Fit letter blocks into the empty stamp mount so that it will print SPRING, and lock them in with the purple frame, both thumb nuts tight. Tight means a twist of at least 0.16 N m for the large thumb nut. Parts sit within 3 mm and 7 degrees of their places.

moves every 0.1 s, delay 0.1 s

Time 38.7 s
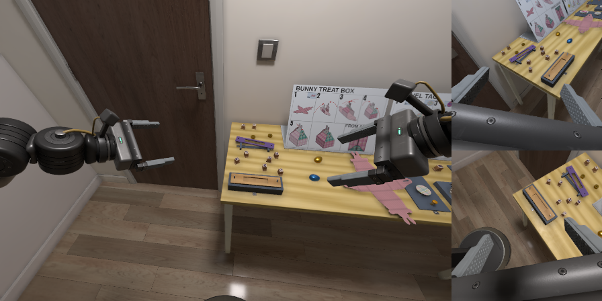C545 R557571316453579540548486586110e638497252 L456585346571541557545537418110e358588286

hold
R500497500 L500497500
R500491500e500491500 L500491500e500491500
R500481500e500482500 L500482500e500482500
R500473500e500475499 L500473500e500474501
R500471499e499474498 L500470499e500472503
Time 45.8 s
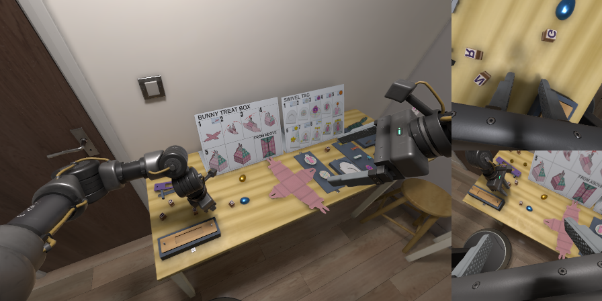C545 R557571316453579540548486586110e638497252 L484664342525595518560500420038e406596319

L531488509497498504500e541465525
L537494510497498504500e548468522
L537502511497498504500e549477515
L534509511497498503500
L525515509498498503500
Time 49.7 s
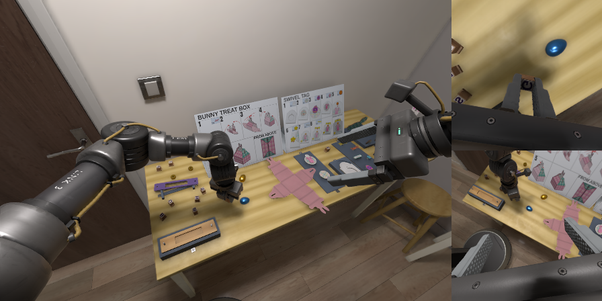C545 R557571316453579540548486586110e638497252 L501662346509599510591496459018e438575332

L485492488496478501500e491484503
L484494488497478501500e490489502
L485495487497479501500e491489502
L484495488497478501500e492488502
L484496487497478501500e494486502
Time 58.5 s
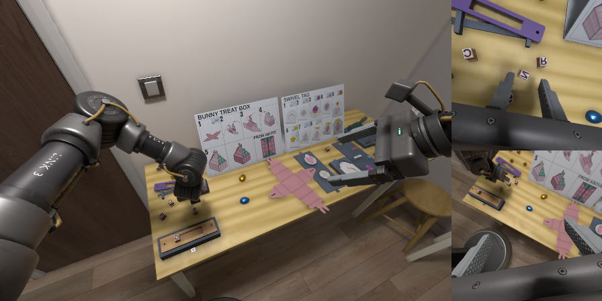C545 R557571316453579540548486586110e638497252 L467661352493589546596493527038e427560334

L500515506502512505500e491520497
hold
hold
hold
hold
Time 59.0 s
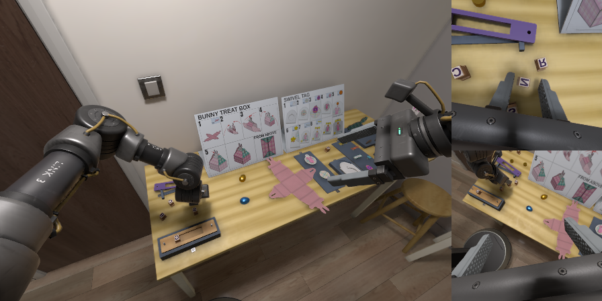C545 R557571316453579540548486586110e638497252 L467667355495587549599500511038e424566333

L500507502
L500515504
L499521505
L499520505
L499516504
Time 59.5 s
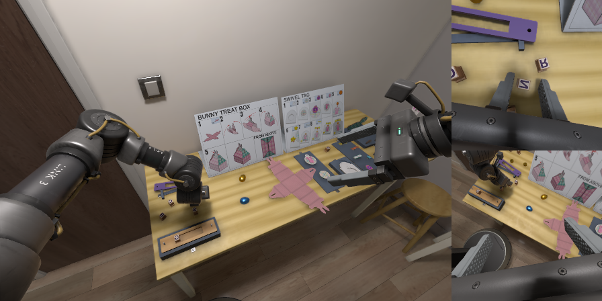C545 R557571316453579540548486586110e638497252 L467671356495587549599500511038e424570333

L499512502e496512497
L500506501e496508498
Le497504499
hold
L500500500500500500477
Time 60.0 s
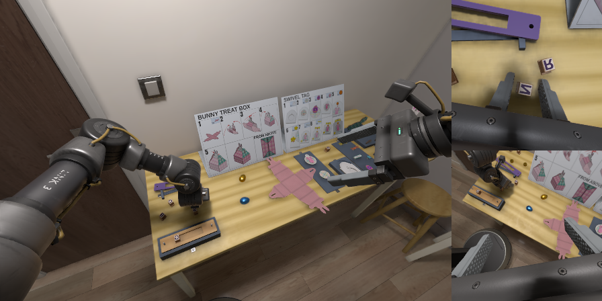C545 R557571316453579540548486586110e638497252 L467676357495587549599500511038e423574332

hold
hold
hold
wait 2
L500492500
L500484499500501500500
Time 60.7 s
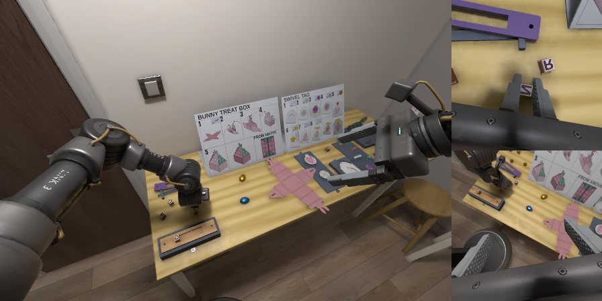C545 R557571316453579540548486586110e638497252 L467676357495587549599500511018e423574332

L500475499500506501500
L501473497500511502500
L501471494500516502500
L501473488500519501500
L500477482500520501500
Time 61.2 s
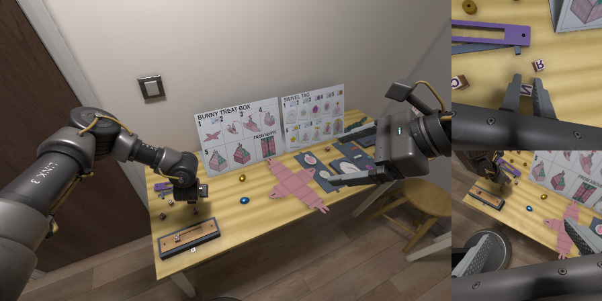C545 R557571316453579540548486586110e638497252 L467666356499587549600501499018e419566333

L500482477500521500500
L499487474500521499500
L499490471499521499500
L500492470499520499500e463507488
L500492470499520499500
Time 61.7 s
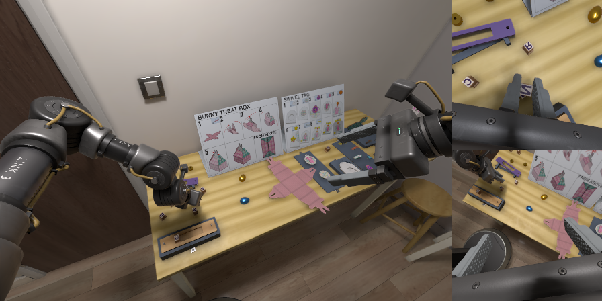C545 R557571316453579540548486586110e638497252 L467657345516587547594502465018e406560330

L499493469499521498500
L499492469499521498500
L499492468499521498500
L500492469500521499500
L499495468500521499500
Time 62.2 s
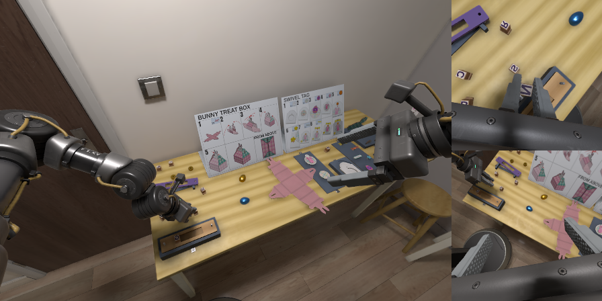C545 R557571316453579540548486586110e638497252 L467654331532587537577499436018e390563323

L498498469500521500500
L495505471500520500500e478509484
L494513475500520500500
L492521481500519501500
L492525488501516501500
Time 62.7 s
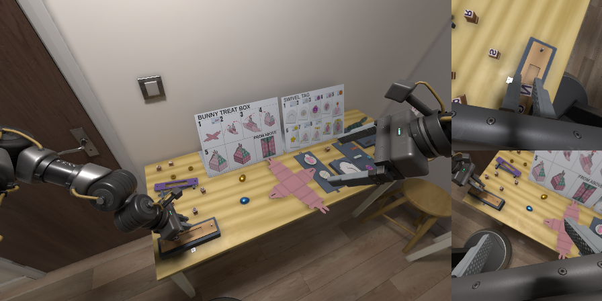C545 R557571316453579540548486586110e638497252 L466654316543587524551499414018e378567316

L493523494501510500500
L495518497
L497510499
hold
hold
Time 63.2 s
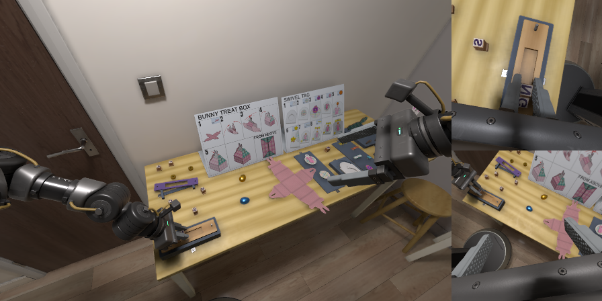C545 R557571316453579540548486586110e638497252 L463663313546587518537500407018e374574310

hold
L498502499
L496504498
L496505498
L498505499
L499504500
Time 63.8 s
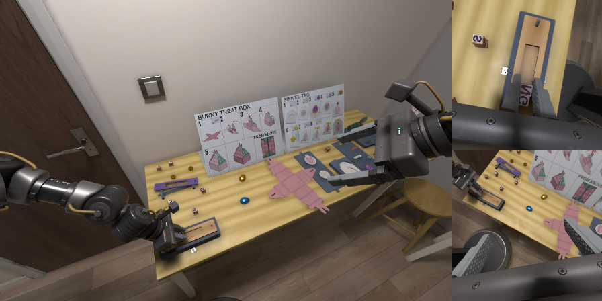C545 R557571316453579540548486586110e638497252 L462665312546587518537500407018e373575309

L500504500
L500505500
L500505500
L500504500
L500501500
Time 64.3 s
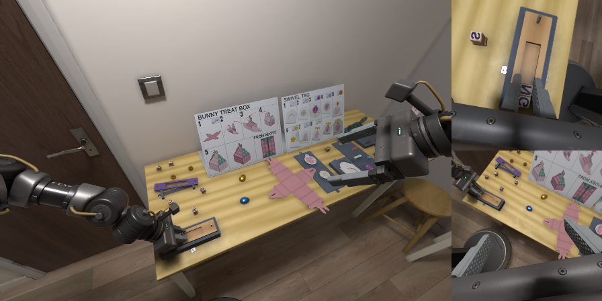C545 R557571316453579540548486586110e638497252 L462667312546587518537500407018e372577308

hold
hold
L500501500500500500511
hold
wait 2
L500495500
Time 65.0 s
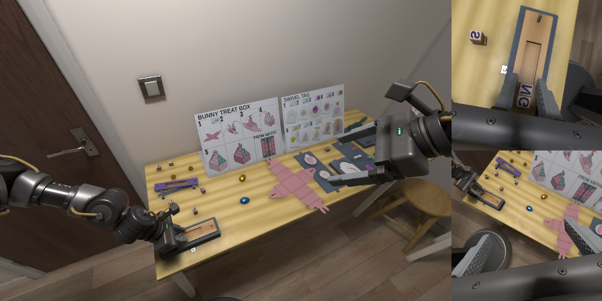C545 R557571316453579540548486586110e638497252 L462668312546587518537500407029e373577308

L500488500
L499477503500497500500
L498468507500492500500e499475507
L494466519500486499509e497470506
L489472534500483499500
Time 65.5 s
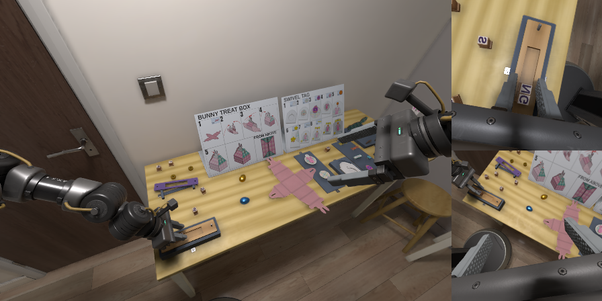C545 R557571316453579540548486586110e638497252 L461660314545587520541500409029e372572309

L484481547500481499500
L481491553501481500500
L480498555501481500500
L480502556501481500500e504494504
L481502556502480500500e508495507
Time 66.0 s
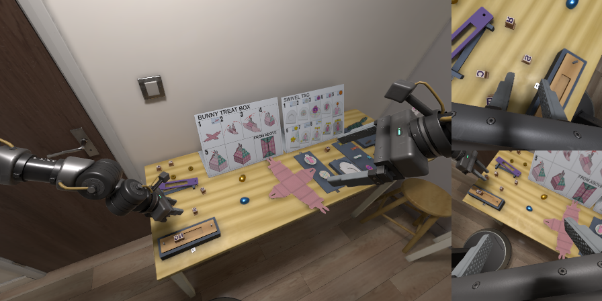C545 R557571316453579540548486586110e638497252 L454652334538586533566500425038e370563310

L481503555502480501500e511496510
L480503555503481502500e511499510
L479503555502481502500e514498512
L479503555502481501500e515500512
L480502555502481501500e519500514
